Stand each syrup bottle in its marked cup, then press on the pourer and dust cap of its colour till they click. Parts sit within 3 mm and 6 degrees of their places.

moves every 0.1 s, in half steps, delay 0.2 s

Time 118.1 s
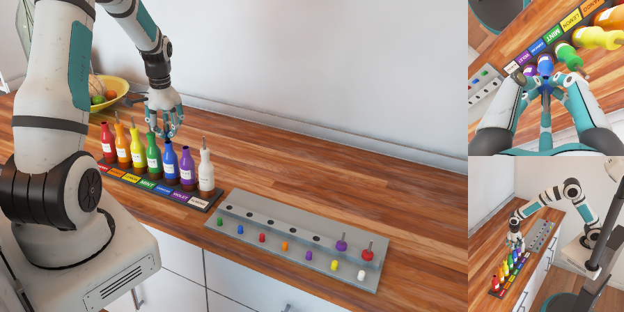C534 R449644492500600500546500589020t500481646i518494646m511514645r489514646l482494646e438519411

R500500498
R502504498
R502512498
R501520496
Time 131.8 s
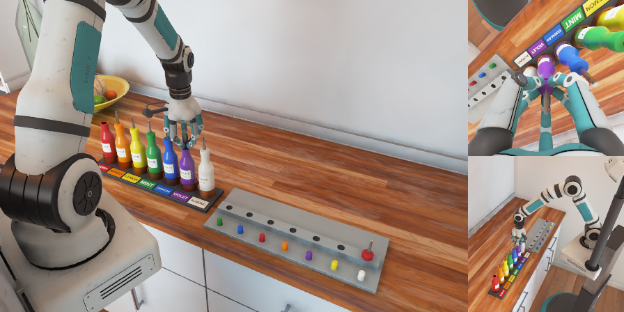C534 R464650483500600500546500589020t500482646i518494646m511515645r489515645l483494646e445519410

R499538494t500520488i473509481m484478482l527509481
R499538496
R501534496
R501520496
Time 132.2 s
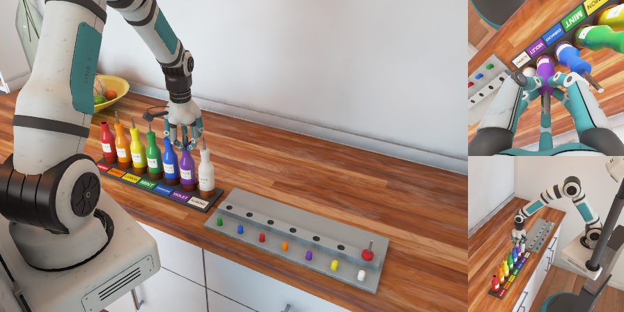C534 R464650484500600501546499589020t500482645i518495645m510515645r489514645l483495645e445519411

R501506496
R501490496
R501478496
R499476496
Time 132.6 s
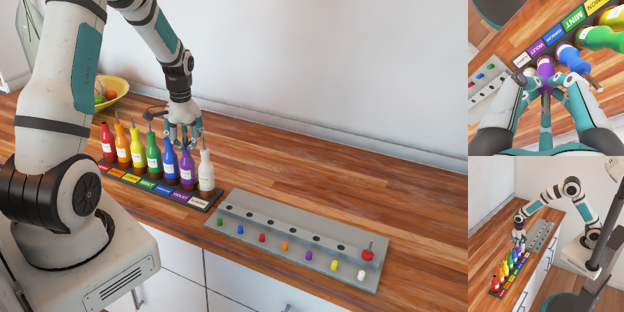C534 R464650484500600500546500589020t500482645i518495645m510515645r489515645l483495645e445519410

R499482494
hold
hold
R500496498
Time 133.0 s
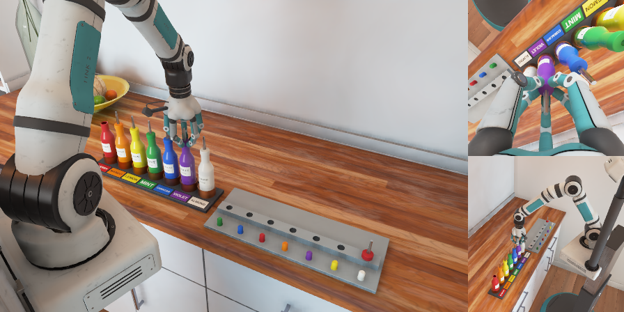C534 R464647483500600500546500589020t500482645i518495645m510515645r489515645l483495645e444518408

R500496498
hold
R499500496
R499512496
R500522498t500514492i480506488m488483488r513483488l520506488
R500516498t500504498i494502497m496495497r504495497l506502497
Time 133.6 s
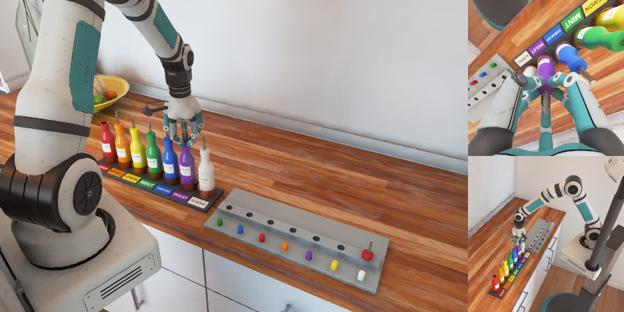C534 R464647483500600500546500589020t500482645i518495645m510515645r489515645l483495645e444517408

Rt500499500i501500500m500501500r500501500l499500500
hold
R501502496m500500499r500500499
Rt500499499i500500499m500500499r500500499l500500499
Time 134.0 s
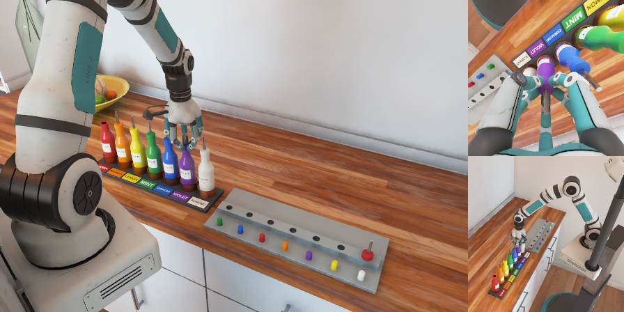C534 R464650484500600500546500589023t500480646i519494646m511516646r488515646l482494646e445519410

Rt500497500i502499500m502502500r498502500l497499500
Rt500492500i507497500m505506500r495506500l492497500
R499486496i508497501m506507501r495507501l492497501
R501460496t500495501i506498501m504504501r497505501
R505434493i502499501l498499501
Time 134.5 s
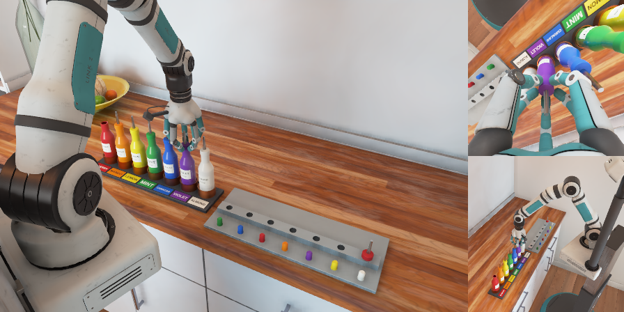C534 R464650484500600500546500589030t500476646i522493646m513519645r486518646l478493646e445519410

R512414488m500500501
R525418480
R542442472
R561474461
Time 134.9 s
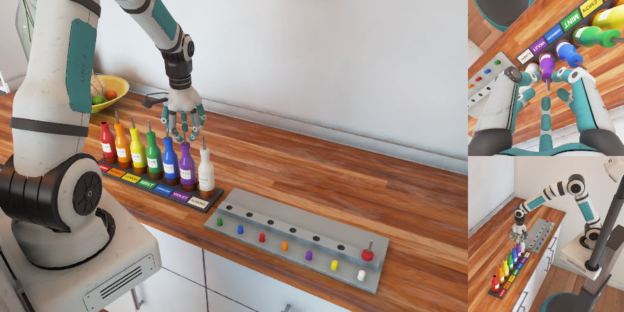C534 R465638483500600500546500589041t500471647i527491647m517523646r483523646l473491647e443514403

R578500450
R587518443
R589524443
R588526441
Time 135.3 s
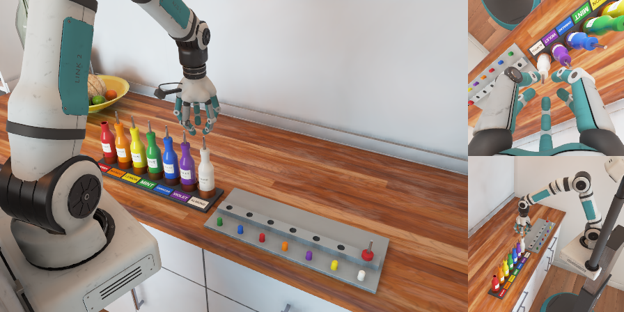C534 R478631475500600500546500589041t500471647i527491647m517523647r483523646l473491647e446511396

R588526441
R588526441
R589526443
R589526443
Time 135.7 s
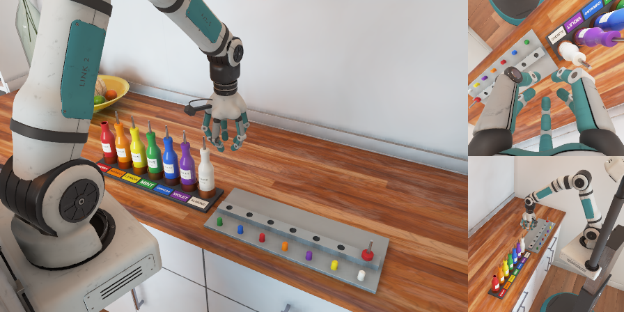C534 R497637462499600500546500589041t500471647i527491647m517523647r483523646l473491647e454512394

R589526443
R589524443
R588526441
R588526441
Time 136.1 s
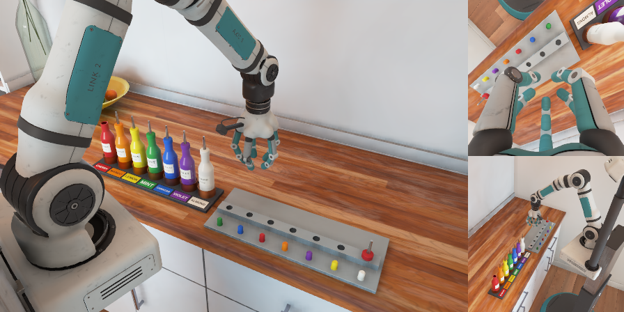C534 R517643450499600500546500589041t500471647i527491647m517523647r483523646l473491647e463515393

R589526443
R589526443
R589526443
R589526443
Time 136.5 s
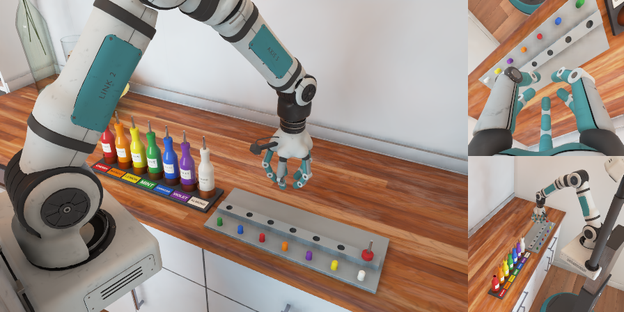C534 R536649437499600500546500589041t500471647i527491647m517523647r483523646l473491647e475520391

R589526443
R587524443
R587524443
R587528443
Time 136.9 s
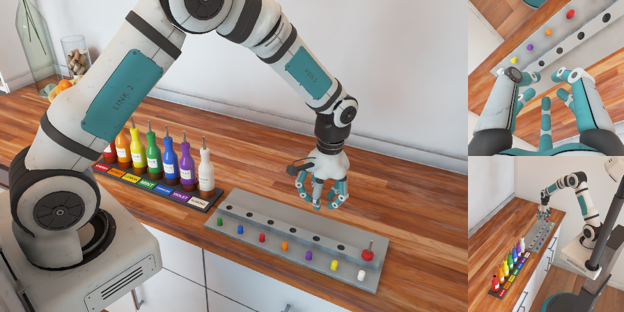C534 R556655425499600500546500589041t500471647i527491647m517523647r483523646l473491647e487528388

R585532445
R572534453
R553534464
R531526479
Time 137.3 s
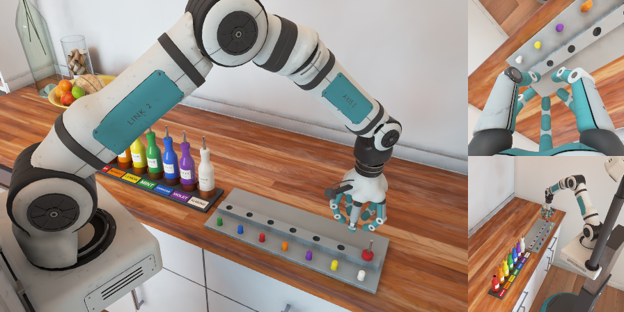C534 R576662413499600500546500589041t500471647i527491647m517523647r483523646l473491647e499538384

R511510492
hold
hold
hold
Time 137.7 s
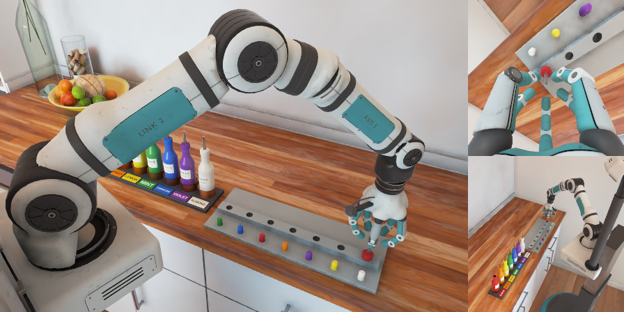C534 R584667407499600500546500589041t500471647i527491647m517523647r483523646l473491647e504546382

hold
hold
R496498501
hold
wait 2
